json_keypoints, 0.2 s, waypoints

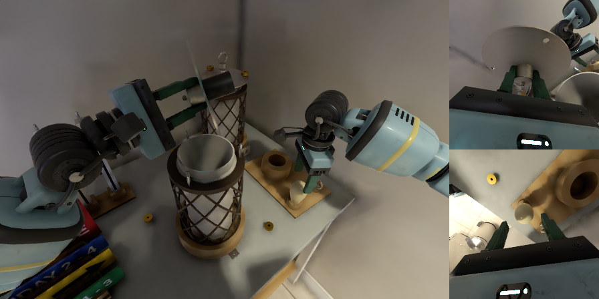R 520 -310 909, 0 0 -100, 99 -17 -1, 68. L 529 -42 1180, 47 -88 10, -26 -25 -93, 33. Base. Head -12 41. Camera 180 -18 1356, 74 -16 -66, -21 -98 0
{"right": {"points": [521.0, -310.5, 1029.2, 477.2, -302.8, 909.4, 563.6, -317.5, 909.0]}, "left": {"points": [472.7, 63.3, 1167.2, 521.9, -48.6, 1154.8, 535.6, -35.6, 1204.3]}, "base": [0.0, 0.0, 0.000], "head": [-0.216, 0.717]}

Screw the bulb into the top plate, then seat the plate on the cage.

{"right": {"points": [520.8, -310.5, 984.2, 477.2, -302.8, 864.4, 563.6, -317.5, 864.0]}, "left": {"points": [472.4, 63.1, 1167.8, 523.0, -47.5, 1160.1, 534.1, -36.9, 1200.3]}, "base": [0.4, 0.6, -0.001]}
